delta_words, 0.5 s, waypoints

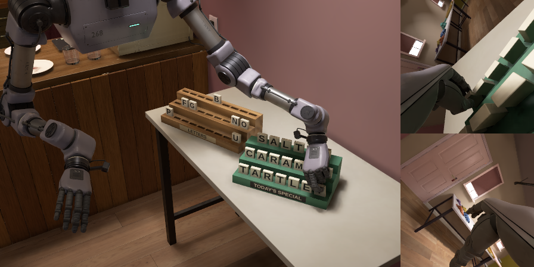R -339 751 826, -18 79 -59, 39 -49 -78, 96, tips 15 -12 123, 26 105 124, 5 106 125, -16 106 122, -40 102 103. L 349 897 1127, 35 92 -18, 52 -4 85, 8, tips 15 -36 125, 21 -58 126, 5 -58 125, -12 -43 56, -28 -40 51. Base. Camera 965, -2 52 86, 100 4 0

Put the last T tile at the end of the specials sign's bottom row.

R right 0t500500500 L right 3 down 2 away 1 tipnear 1 tipleft 4 close 8t501490497i499507498m500504498r500500500l500501501 B500500500
